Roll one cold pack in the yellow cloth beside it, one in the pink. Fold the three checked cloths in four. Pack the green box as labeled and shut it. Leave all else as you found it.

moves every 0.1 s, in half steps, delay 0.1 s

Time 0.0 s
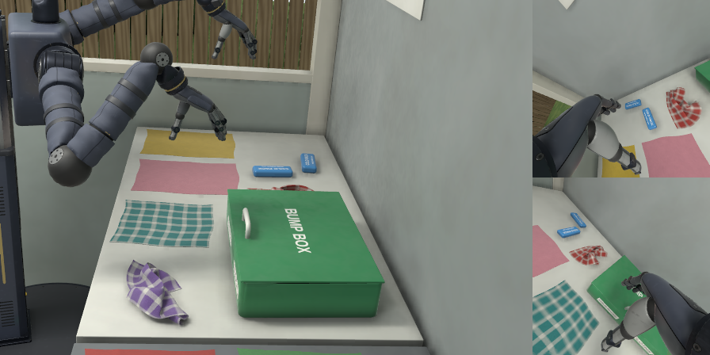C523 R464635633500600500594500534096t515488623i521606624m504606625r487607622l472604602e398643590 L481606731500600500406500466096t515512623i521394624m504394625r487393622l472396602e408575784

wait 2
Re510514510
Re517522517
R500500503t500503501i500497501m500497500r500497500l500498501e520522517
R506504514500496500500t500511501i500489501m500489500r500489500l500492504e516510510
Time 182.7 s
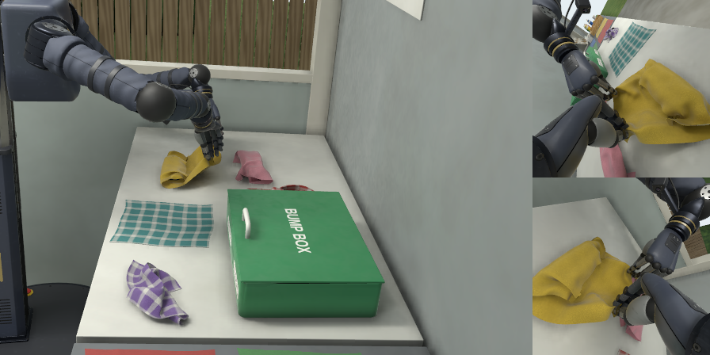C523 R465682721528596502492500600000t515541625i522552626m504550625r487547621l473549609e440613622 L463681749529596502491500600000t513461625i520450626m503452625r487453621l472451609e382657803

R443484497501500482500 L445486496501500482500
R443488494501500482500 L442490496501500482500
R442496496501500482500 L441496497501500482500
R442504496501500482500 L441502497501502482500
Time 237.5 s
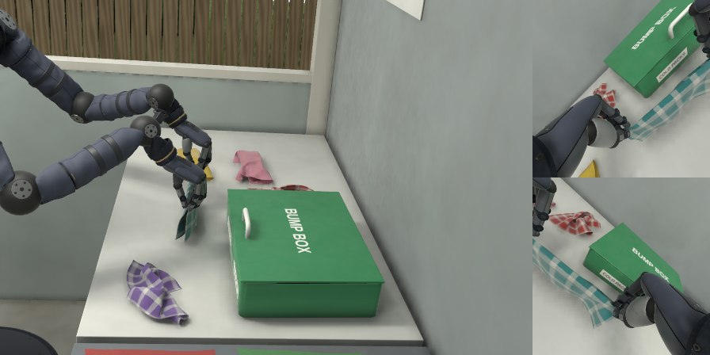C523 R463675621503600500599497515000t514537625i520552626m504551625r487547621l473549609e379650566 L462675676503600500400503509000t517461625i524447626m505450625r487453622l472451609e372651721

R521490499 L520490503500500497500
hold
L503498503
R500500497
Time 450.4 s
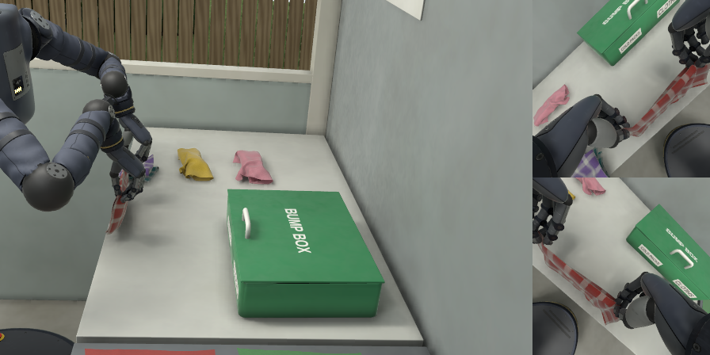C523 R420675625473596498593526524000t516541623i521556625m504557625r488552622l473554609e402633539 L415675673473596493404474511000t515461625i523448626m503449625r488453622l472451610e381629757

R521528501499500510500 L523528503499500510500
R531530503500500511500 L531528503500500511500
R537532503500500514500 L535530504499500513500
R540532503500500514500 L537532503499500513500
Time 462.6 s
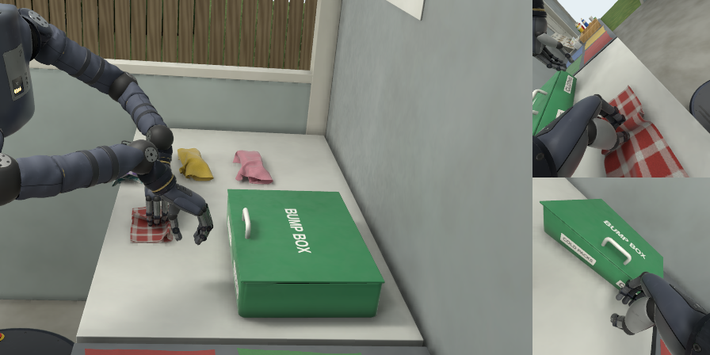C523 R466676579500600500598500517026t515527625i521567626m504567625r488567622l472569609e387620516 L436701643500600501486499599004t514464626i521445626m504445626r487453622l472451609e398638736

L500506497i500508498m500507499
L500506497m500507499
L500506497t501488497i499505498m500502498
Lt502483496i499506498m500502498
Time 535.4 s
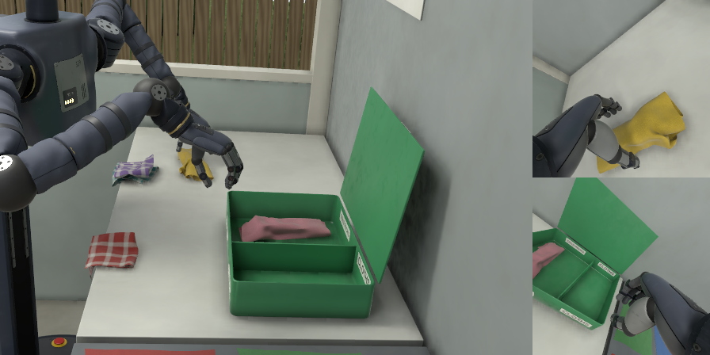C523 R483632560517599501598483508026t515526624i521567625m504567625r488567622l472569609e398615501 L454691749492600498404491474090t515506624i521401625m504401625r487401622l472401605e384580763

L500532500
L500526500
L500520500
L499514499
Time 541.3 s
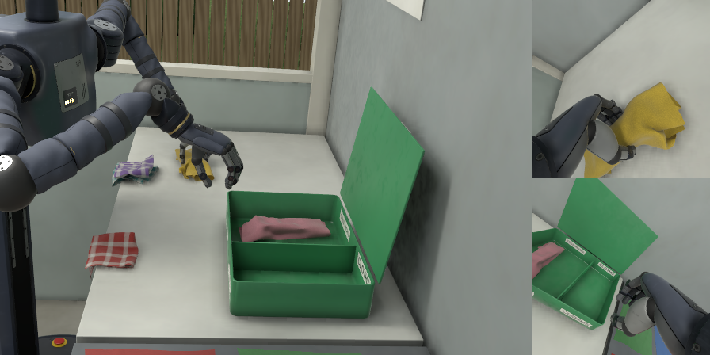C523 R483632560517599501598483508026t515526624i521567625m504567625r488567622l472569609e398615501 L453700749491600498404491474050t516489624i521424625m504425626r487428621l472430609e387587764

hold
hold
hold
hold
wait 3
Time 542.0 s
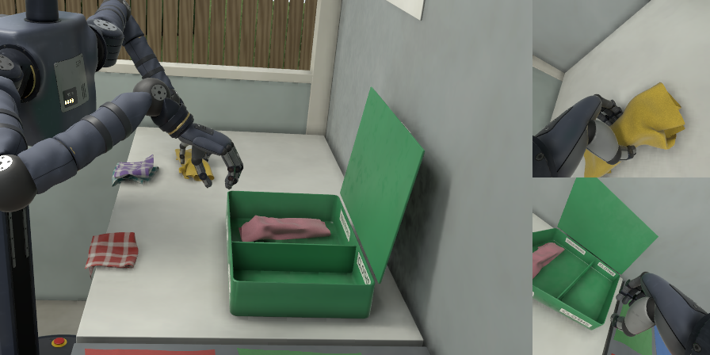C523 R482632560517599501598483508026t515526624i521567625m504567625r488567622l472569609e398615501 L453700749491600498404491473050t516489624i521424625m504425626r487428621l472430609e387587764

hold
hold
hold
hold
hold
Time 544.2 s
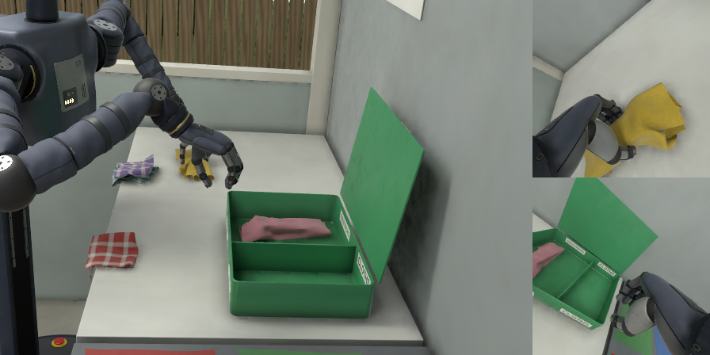C523 R482632560517599501598483508026t515526624i521567625m504567625r488567622l472569609e398615501 L453700749491600498404491474049t516489624i521424625m504425626r487428621l472430609e387587764

hold
Le482516499
Le463530497
Le459534496
Re500498500 Le458534494
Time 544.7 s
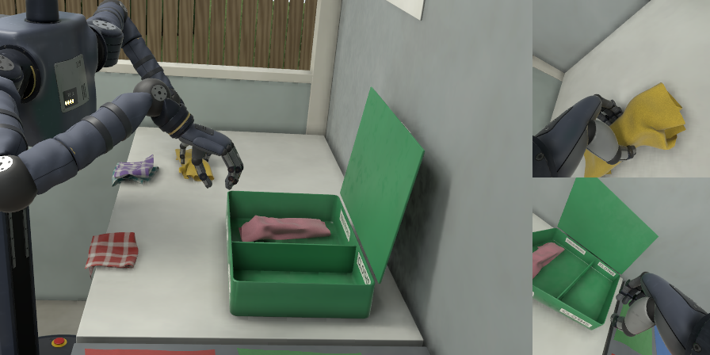C523 R483633560517599501598483508026t515526624i521567625m504567625r488567622l472569609e398615501 L454700749491600498404491473049t516489624i521424625m504425626r487428621l472430609e383590764

Le458538492
Le458544489
Le452546486
Le453552482
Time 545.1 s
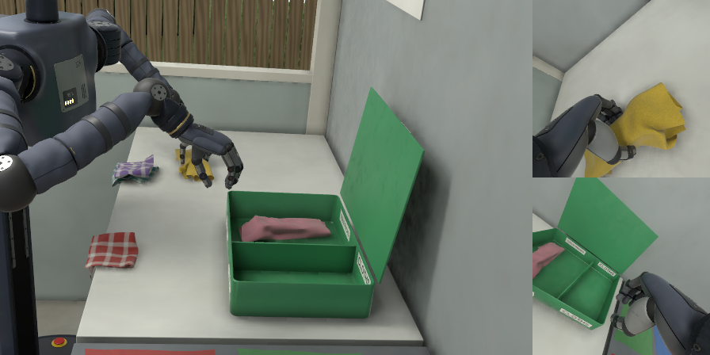C523 R483632560517599501598483508026t515526624i521567625m504567625r488567622l472569609e398615501 L454700749491600498404491474049t516489624i521424625m504425626r487428621l472430609e372600761

Le452558477
Le462550479
hold
hold
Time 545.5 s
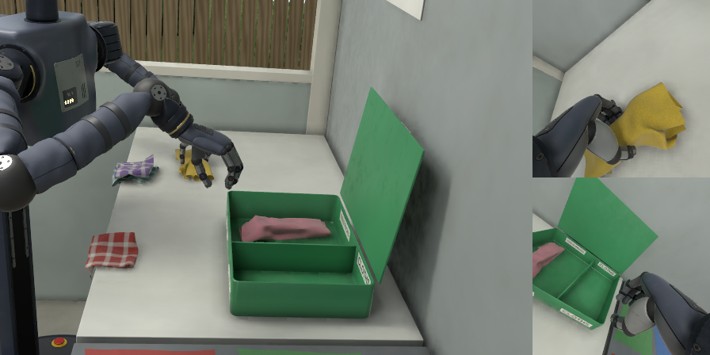C523 R482632560517599501598483508026t515526624i521567625m504567625r488567622l472569609e398615501 L453699749491600498404491474050t516489624i521424625m504425626r487428621l472430609e366609758

hold
hold
hold
hold
hold
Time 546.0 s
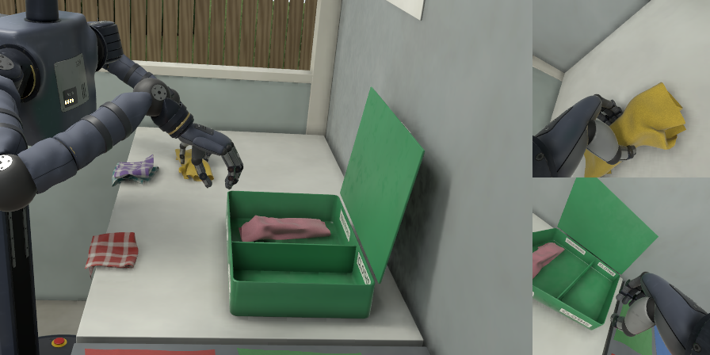C523 R482632560517599501598483508026t515526624i521567625m504567625r488567622l472569609e398614501 L453700749491600498404491474049t516489624i521424625m504425626r487428621l472430609e365609758

hold
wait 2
L500498500
L500494500
L500488500
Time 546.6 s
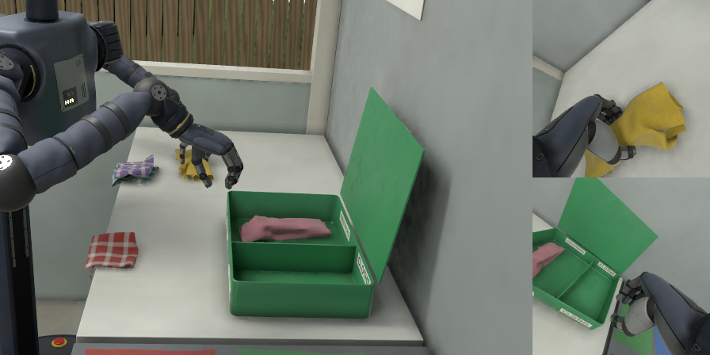C523 R482632560517599501598483508026t515526624i521567625m504567625r488567622l472569609e398614501 L453699749491600498404491473050t516489624i521424625m504425626r487428621l472430609e365609758

L500480500
L500474500
L499468499
L501462499e492480500
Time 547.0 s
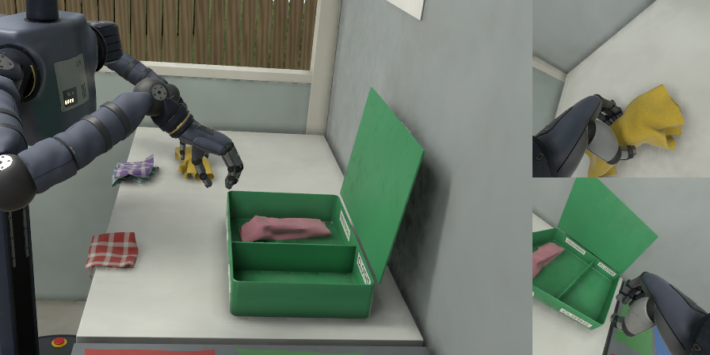C523 R483632560517599501598483508026t515526624i521567625m504567625r488567622l472569609e398614501 L453695749492600498404491473050t516489624i521424625m504425626r487428621l472430609e365607758

L503456497500504500500e489476500
L506446497500506500500
L508438494500506500500
L511434492500508500500
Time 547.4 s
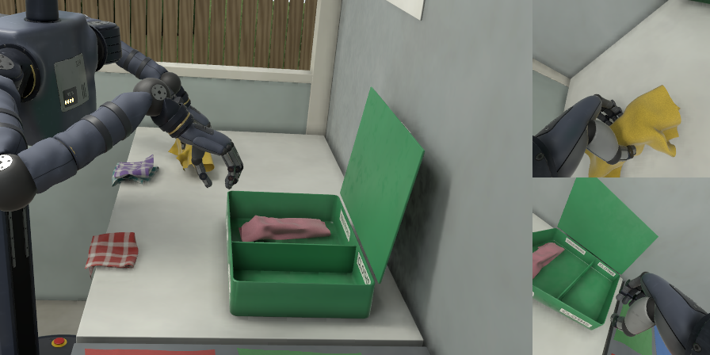C523 R483632560517599501598483508026t515526624i521567625m504567625r488567622l472569609e398614501 L454685749492600498403491476050t516489624i521424625m504425626r487428621l472430609e363602758

L513438490500510500500e501470501
L517448489500514500500
L520456483500518500500
L524464473500524500500
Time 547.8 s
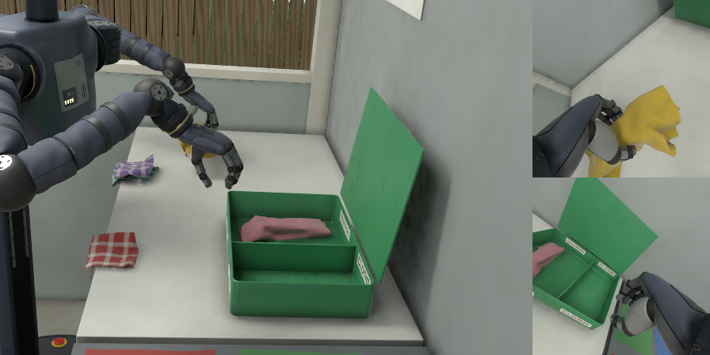C523 R482632560517599501598483508026t515526624i521567625m504567625r488567622l472569609e398614501 L457673747491600499402491485050t516489624i521424625m504425626r487428621l472430609e364594759

L530466462500530500500
L535468450500532500500e535494513
L538470442500532500500
L542472435499532499500
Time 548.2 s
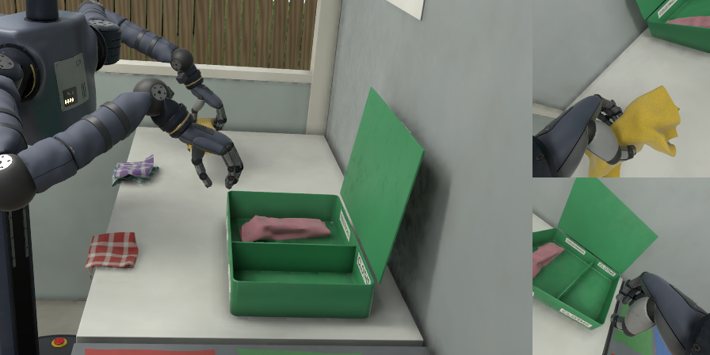C523 R483632560517599501598483508026t515526624i521567625m504567625r488567622l472569609e398614501 L464666738491600501401491506050t516489624i521424625m504425626r487428621l472430609e370591761

L544474431500532500500
L547476425500532500500
L548480424500532500500e578512510
L547482425500532500500e581514504
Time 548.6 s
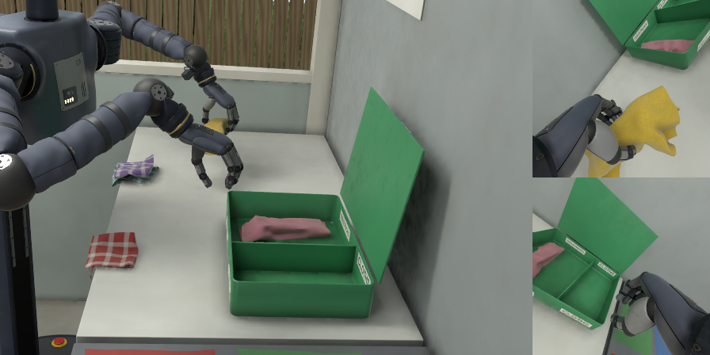C523 R483632560517599501598483508026t515526624i521567625m504567625r488567622l472569609e398614501 L474661723492600503405491530050t516489624i521424625m504425626r487428621l472430609e383591764

L545484426499532499500
L542488429499530499500
L541492433500530500500
L542494435500528500500
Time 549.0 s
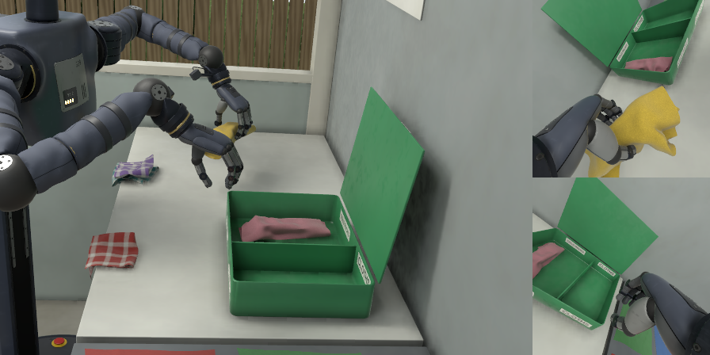C523 R483632560517599501598483508026t515526624i521567625m504567625r488567622l472569609e398615501 L483658708493600505414491551050t516489624i521424625m504425626r487428621l472430609e400593764

L542496435499526499500
L544496433499526499500
L544494433500528500500
L544494433500528500500
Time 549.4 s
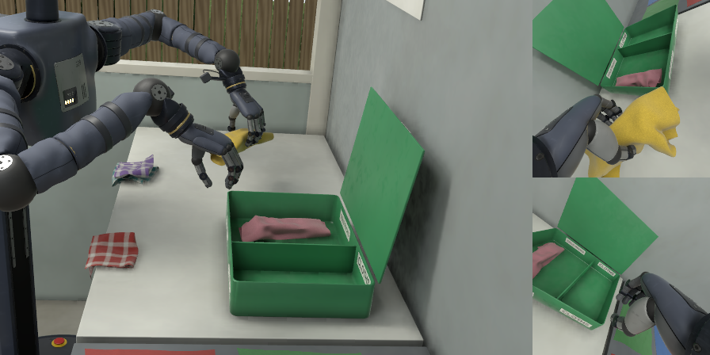C523 R483632560517599501598483508026t515526624i521567625m504567625r488567622l472569609e398615501 L493657694494600506426491567050t516489624i521424625m504425626r487428621l472430609e418594761

L544496433500526500500
L542496432500526500500
L540496432499526499500
L538498433499526499500e569496456
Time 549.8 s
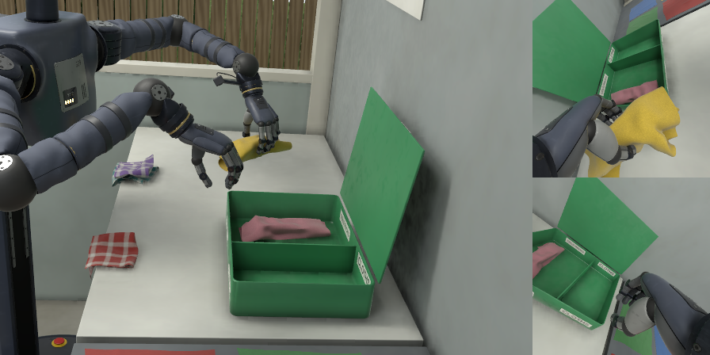C523 R483632560517599501598483508026t515526624i521567625m504567625r488567622l472569609e398615501 L502657680495600507441491580050t516489624i521424625m504425626r487428621l472430609e435596754

L537498435500526500500
L535496434500528500500
L531498432499526499500
L527498434500522497500
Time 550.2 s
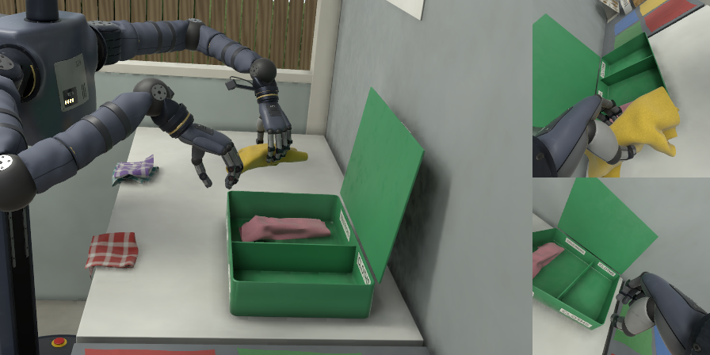C523 R483632560517599501598483508026t515526624i521567625m504567625r488567622l472569609e398614501 L510657665496600508459491591050t516489624i521424625m504425626r487428621l472430609e449596744

L524498434501516499500
L523500435500514500500
L523502435500512500500
L523504435499510499500
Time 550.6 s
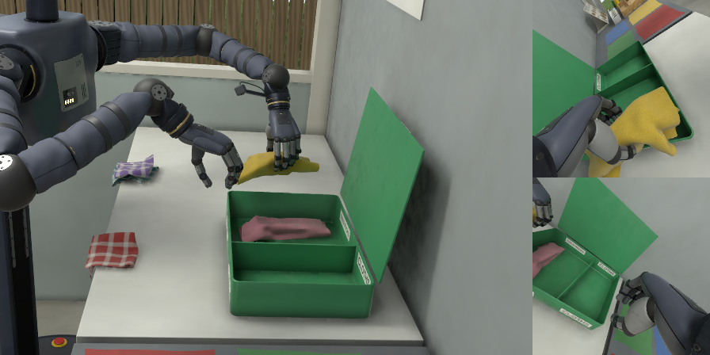C523 R483632560517599501598483508026t515526624i521567625m504567625r488567622l472569609e398614501 L515657652497600509470491595050t516489624i521424625m504425626r487428621l472430609e460597732

L521504434499510499500
L520504435500512500500e535502436
L520506435500512500500e531498438
L518508436499510499500e530506436
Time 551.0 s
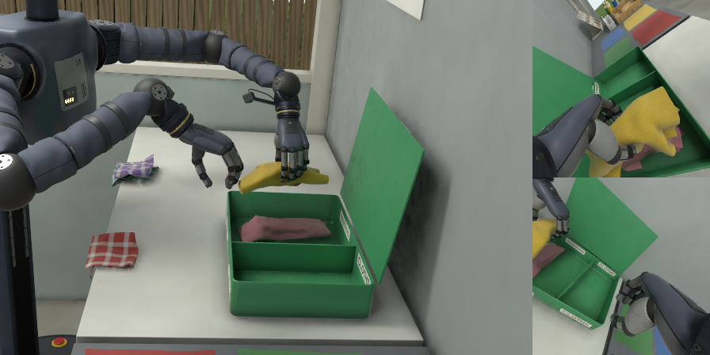C523 R483632560517599501598483508026t515526624i521567625m504567625r488567622l472569609e398614501 L520658637498600509478491597050t516489624i521424625m504425626r487428621l472430609e468599720

L517510435499510499500
L517506435500510500500
L513510436501510499500
L510510439500510497500
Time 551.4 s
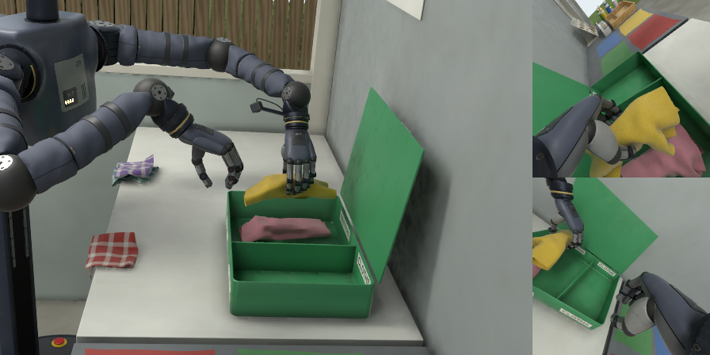C523 R483632560517599501598483508026t515526624i521567625m504567625r488567622l472569609e398614501 L524660624498600509485491599050t516489624i521424625m504425626r487428621l472430609e473601706

L508510446499510499500
L507506459500508500500
L504504470
L501500484500502500500
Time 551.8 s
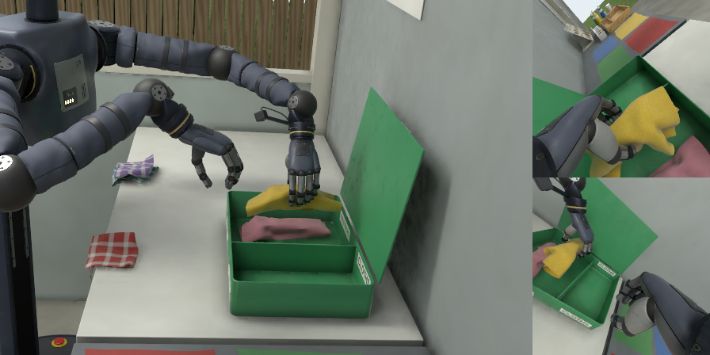C523 R483632560517599501598483508026t515526624i521567625m504567625r488567622l472569609e398615501 L526662613499600509492491599050t516489624i521424625m504425626r487428621l472430609e476603693

hold
hold
hold
hold
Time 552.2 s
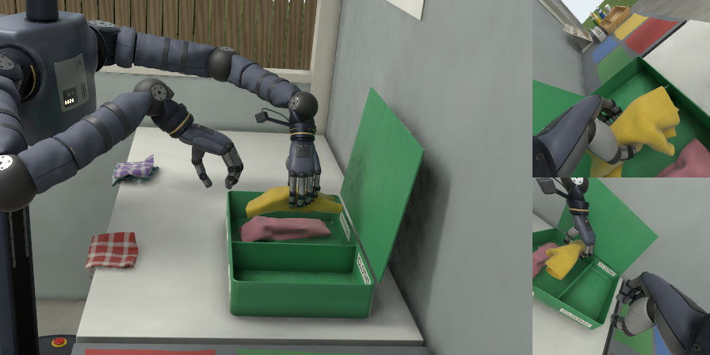C523 R483632560517599501598483508026t515526624i521567625m504567625r488567622l472569609e398615501 L526663612499600509492491599050t516490624i521424625m504425626r487428621l472430609e476603691

hold
hold
hold
hold
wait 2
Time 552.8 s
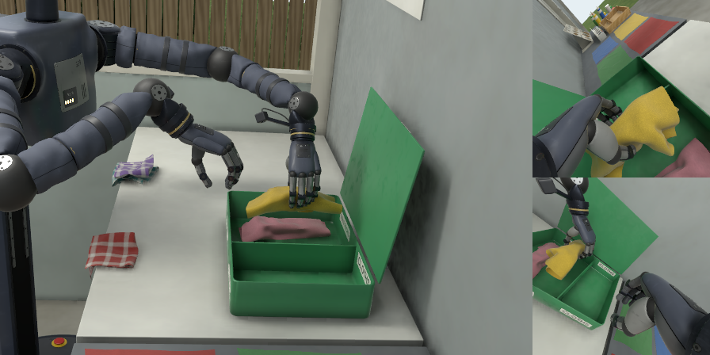C523 R483632560517599501598483508026t515526624i521567625m504567625r488567622l472569609e398615501 L526663612499600509492491599050t516490625i521424625m504425626r487428621l472430609e476603691

hold
hold
hold
hold
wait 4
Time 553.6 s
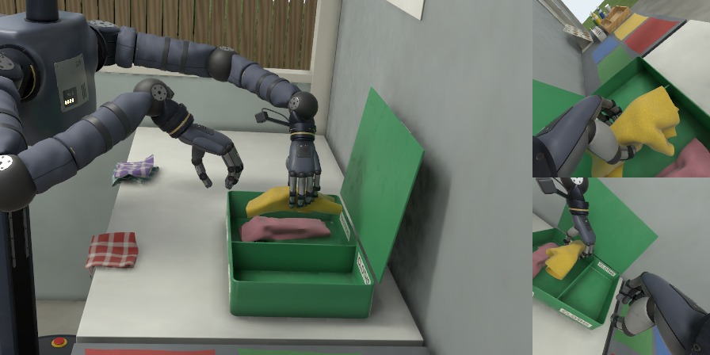C523 R483632560517599501598483508026t515526624i521567625m504567625r488567622l472569609e398615501 L526663612499600509492491599050t516490625i521424625m504425626r487428621l472430609e476603691

hold
hold
hold
hold
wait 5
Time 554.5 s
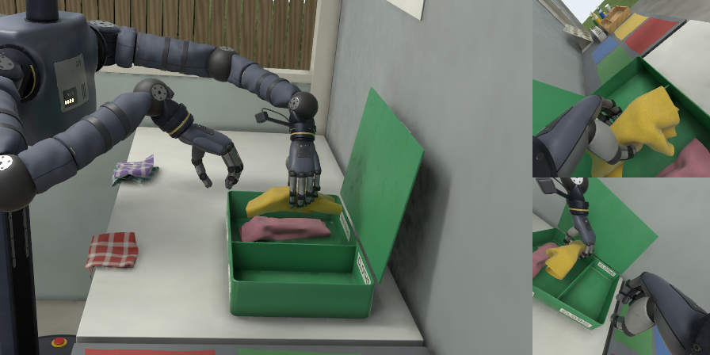C523 R483632560517599501598483508026t515526624i521567625m504567625r488567622l472569609e398615501 L526663612499600509492491599050t516490625i521424625m504425626r487428621l472430609e476603691

hold
hold
hold
hold
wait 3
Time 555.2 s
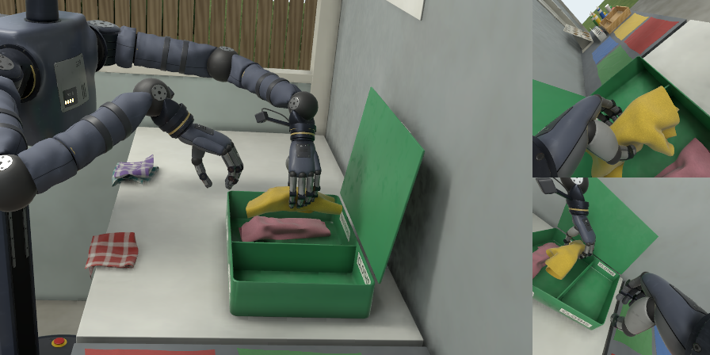C523 R483632560517599501598483508026t515526624i521567625m504567625r488567622l472569609e398615501 L526663612499600509492491599050t516490625i521424625m504425626r487428621l472430609e476603691

hold
hold
hold
hold
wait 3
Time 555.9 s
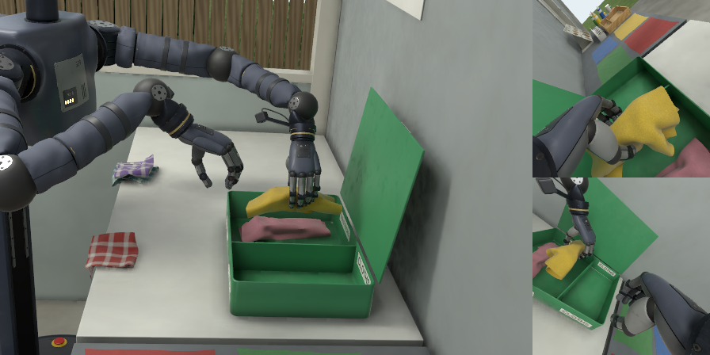C523 R483632560517599501598483508026t515526624i521567625m504567625r488567622l472569609e398615501 L526663612499600509492491599050t516490625i521424625m504425626r487428621l472430609e476603691

hold
hold
hold
hold
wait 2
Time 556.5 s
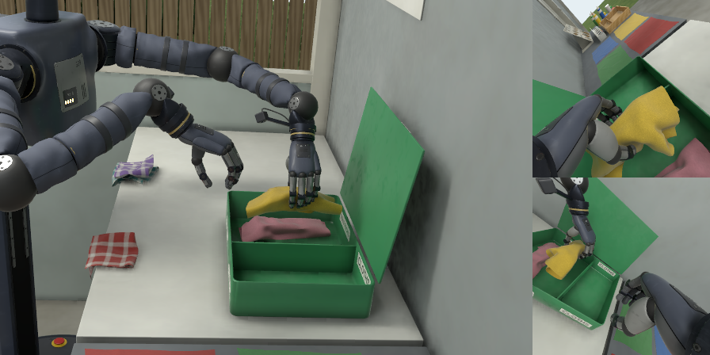C523 R483632560517599501598483508026t515526624i521567625m504567625r488567622l472569609e398615501 L526663612499600509492491599050t516490625i521424625m504425626r487428621l472430609e476603691

hold
hold
hold
hold
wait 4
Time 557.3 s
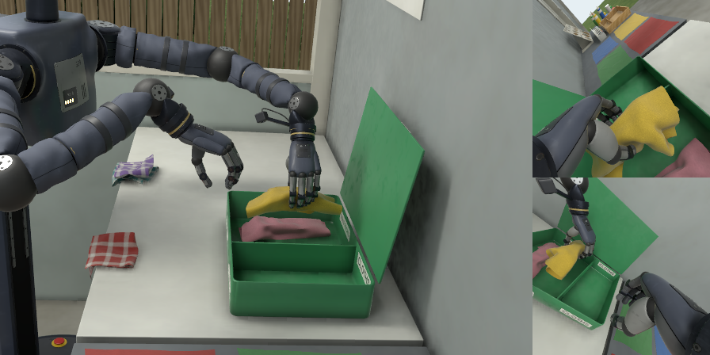C523 R483632560517599501598483508026t515526624i521567625m504567625r488567622l472569609e398615501 L526663612499600509492491599050t516490625i521424625m504425626r487428621l472430609e476603691

hold
hold
hold
hold
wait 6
